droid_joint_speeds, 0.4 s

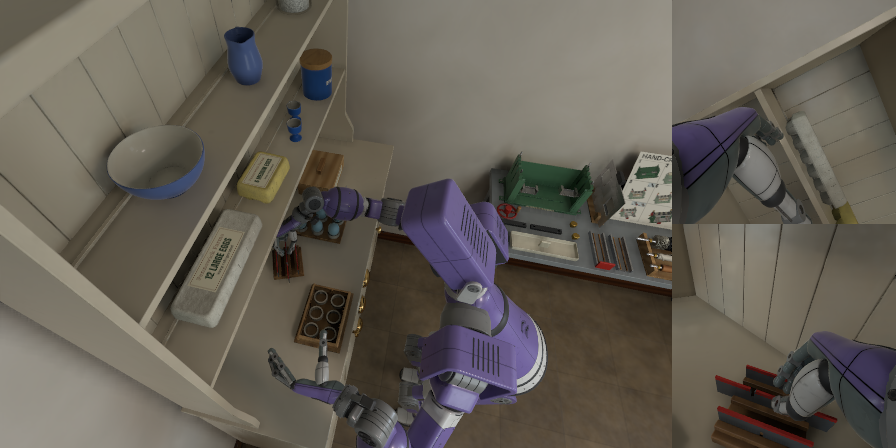R joints 80 32 -34 75 69 -68 5, 642 -147 76, -8 37 -93, 93 36 6, 11, tips 15 34 124, 24 60 125, 6 59 125, -10 40 66. L joints 41 43 35 141 68 -68 109, 439 258 394, 54 -83 11, -84 -53 12, 96, tips 15 12 123, 21 -106 124, 4 -106 125, -13 -107 122. Torso joints 426. Base. Camera 294 497 1197, 14 -58 -80, -97 -24 0

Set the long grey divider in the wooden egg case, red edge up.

[-0.09, -0.01, 0.00, -0.02, -0.03, 0.10, -0.04, 1.00, 0.000, 0.012, 0.001, 0.000, -0.016, 0.000, 0.000, -0.016, 0.000, 0.000, 0.000, 0.000, 0.00, 0.00, 0.00, 0.00, 0.00, 0.00, 0.00, 0.00, 0.000, 0.000, 0.000, 0.000, 0.000, 0.000, 0.000, 0.000, 0.000, 0.000, 0.000, 0.000, 0.000, 0.000, 0.000, 0.000]
